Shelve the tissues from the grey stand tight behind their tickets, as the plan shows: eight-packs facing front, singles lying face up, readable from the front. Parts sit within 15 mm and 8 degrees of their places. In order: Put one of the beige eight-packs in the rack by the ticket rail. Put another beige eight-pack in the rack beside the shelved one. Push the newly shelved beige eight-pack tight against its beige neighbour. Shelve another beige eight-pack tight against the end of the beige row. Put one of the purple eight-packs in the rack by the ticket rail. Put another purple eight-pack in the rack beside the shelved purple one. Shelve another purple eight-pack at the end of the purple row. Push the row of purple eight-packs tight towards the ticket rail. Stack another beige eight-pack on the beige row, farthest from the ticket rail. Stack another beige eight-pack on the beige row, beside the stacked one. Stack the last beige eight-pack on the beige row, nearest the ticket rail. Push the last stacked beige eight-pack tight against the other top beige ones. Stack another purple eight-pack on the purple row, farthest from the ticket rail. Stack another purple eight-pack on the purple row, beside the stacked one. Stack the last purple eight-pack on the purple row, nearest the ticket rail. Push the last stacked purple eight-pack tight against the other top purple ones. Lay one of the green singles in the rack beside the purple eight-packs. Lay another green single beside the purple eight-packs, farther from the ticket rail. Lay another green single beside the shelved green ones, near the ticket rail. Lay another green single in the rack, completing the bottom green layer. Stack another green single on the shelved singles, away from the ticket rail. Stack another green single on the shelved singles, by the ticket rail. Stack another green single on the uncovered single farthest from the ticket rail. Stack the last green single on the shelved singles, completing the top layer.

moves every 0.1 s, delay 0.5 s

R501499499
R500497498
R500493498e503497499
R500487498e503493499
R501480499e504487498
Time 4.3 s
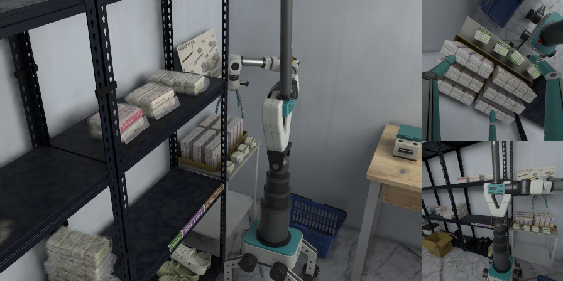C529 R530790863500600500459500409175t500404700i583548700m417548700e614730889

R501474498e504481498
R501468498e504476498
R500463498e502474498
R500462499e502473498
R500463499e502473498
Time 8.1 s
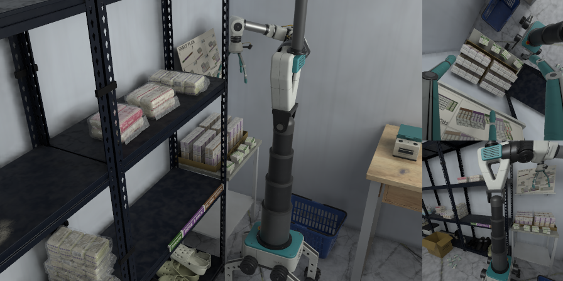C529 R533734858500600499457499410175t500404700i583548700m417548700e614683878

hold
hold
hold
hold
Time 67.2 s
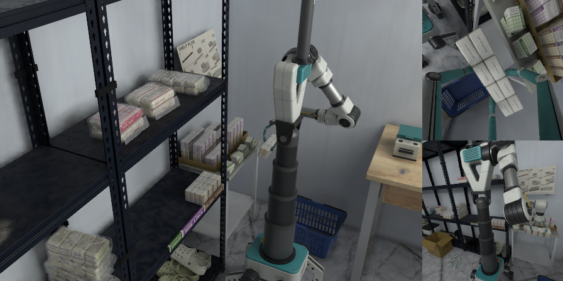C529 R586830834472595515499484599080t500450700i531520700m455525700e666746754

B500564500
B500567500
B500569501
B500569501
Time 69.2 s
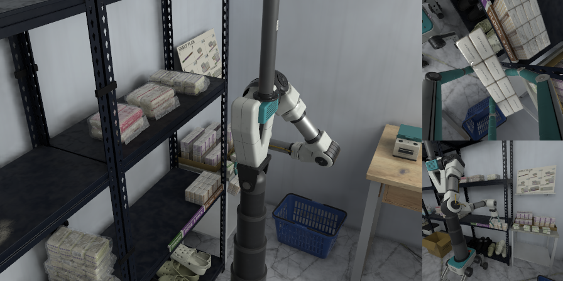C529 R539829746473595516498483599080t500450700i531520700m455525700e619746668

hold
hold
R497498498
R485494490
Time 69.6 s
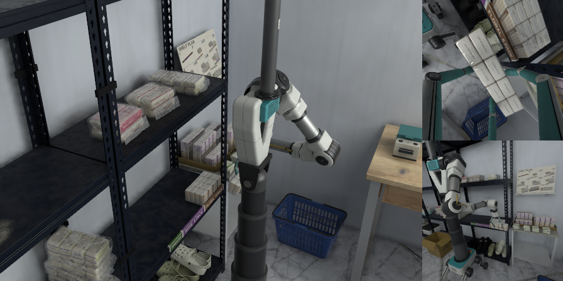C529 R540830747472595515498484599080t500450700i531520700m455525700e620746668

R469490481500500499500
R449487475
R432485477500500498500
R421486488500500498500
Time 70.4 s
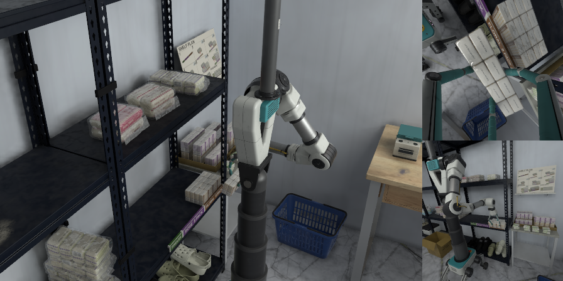C529 R530827741473595515498484599080t500450700i531520700m455525700e616749666

R421496539500500498500
R422497539e424505549
R425497538500500499500
R435501533
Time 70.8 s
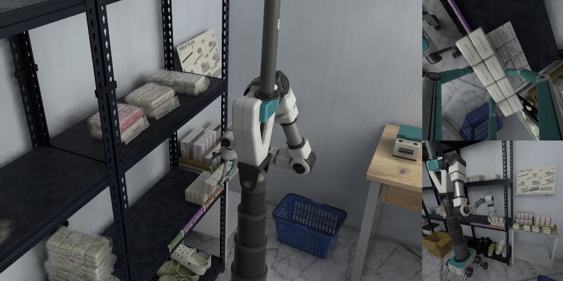C529 R505824742476596515498484599079t500450700i531520700m455525700e597760673

R448507527
R467521518
R483534510
R494542505
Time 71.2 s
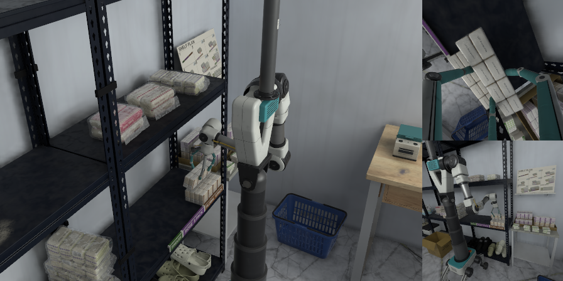C529 R483824753478596515498484599079t500450700i531520700m455525700e572765688

R500544503
R502538503
R502530503
R502518502
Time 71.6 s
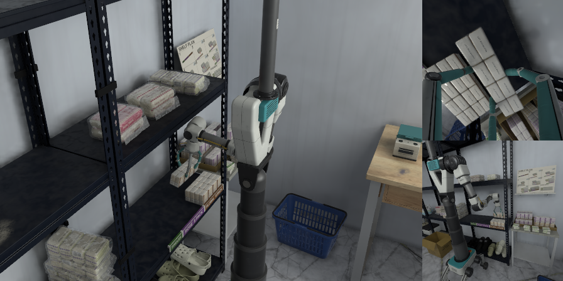C529 R464828763479597515497485599080t500450700i531520700m455525700e554764698

hold
hold
hold
hold
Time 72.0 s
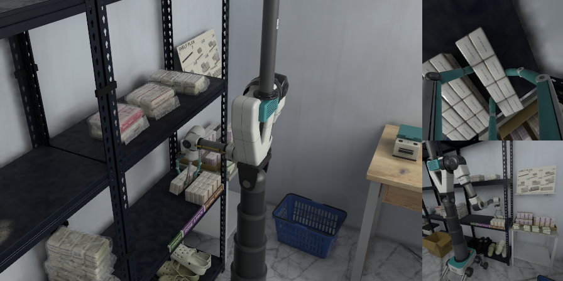C529 R464842765479597515497484599080t500450700i531520700m455525700e552764698

R497501501498500495500
R494501503495500490500
R491501505494500487500
R490500505493500487500
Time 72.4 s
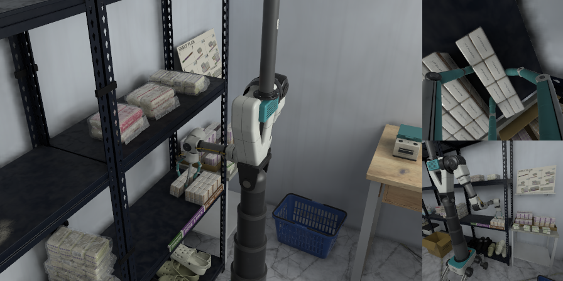C529 R464844766478596515497484599079t500450700i532519700m456525700e551763699

R494500503495500490500
R497499502
hold
hold
hold
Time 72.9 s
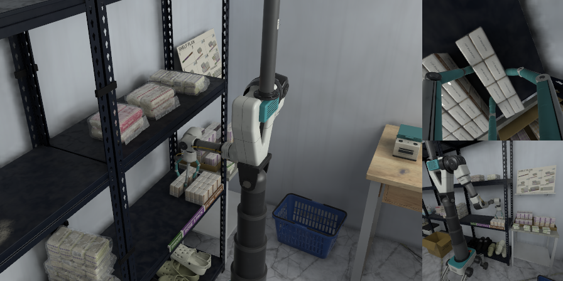C529 R463845766483598513497486599079t500450700i532519700m456525700e545762702

hold
Rt500485500i507504500m490506500
Rt500477499i511506500m485509500
Rt500474497i513508499m481511498
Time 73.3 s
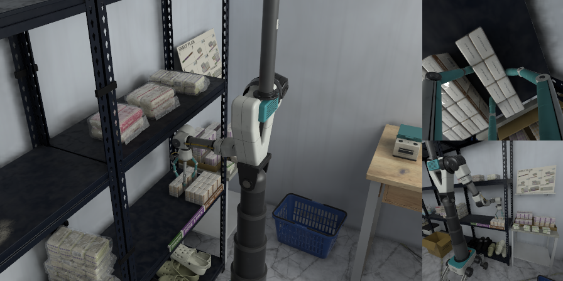C529 R461845767494600507496492600079t500450700i532519700m456525700e537759706

Rt500499499i503501500m497502499
Rt500512501i496497500m507496500
Rt500515501i494496500m510495500
Ri496497500m506497500
Rt500503500
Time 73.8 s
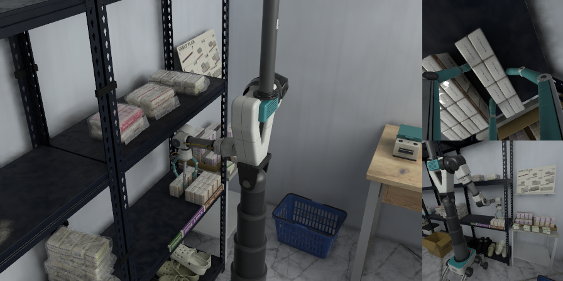C529 R461845767494600507496492600100t500435700i537522700m447531700e537759706

Rm501499500
Rt500501500
hold
hold
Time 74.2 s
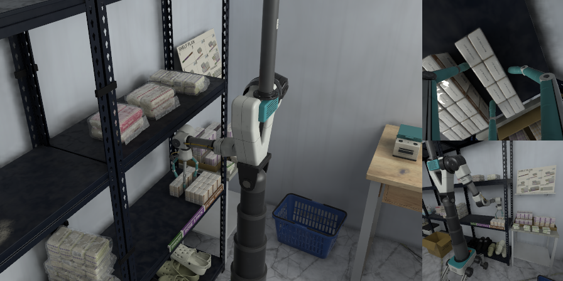C529 R461845767494600507496492600099t500438700i538523700m447531700e537759706

hold
R500499498
R501498497
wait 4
R500486499
R499474499
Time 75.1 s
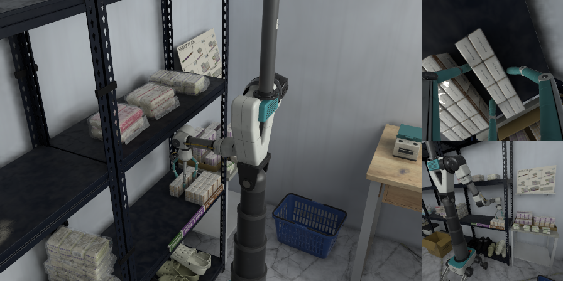C529 R461845767494600507496492600093t500442699i537521700m449529699e537759706

R494470503
R487475507500500501500
R474483515499501502500e477486518
R462491521499501504500
R458496524499501505500
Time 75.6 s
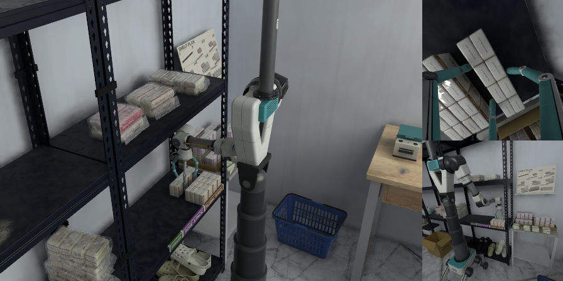C529 R461843767494600507495492600093t500442699i537521700m449529699e537759705

R461502522
R474510515500501503500
R487518506
R503517498
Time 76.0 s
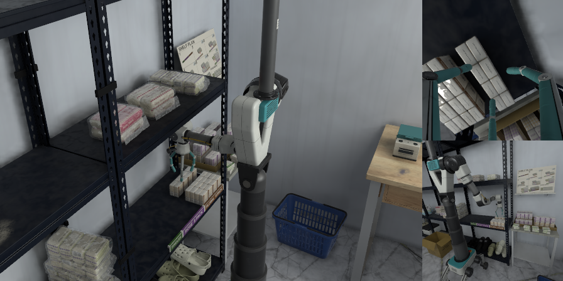C529 R456836770493599507496493600093t500442699i537521700m449529699e535758707

R513511492
R521505488
R525501486
R527500486
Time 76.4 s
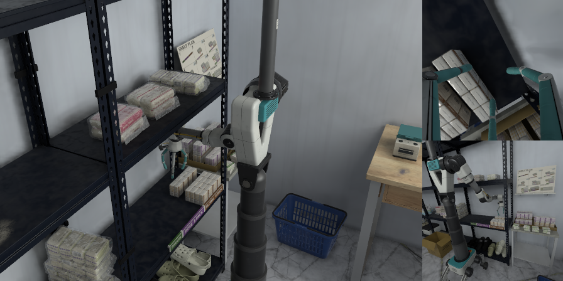C529 R445838777489599506497494600093t500442699i537521700m449529699e523751713

R526499486
R519498489
R511497493
R504489497
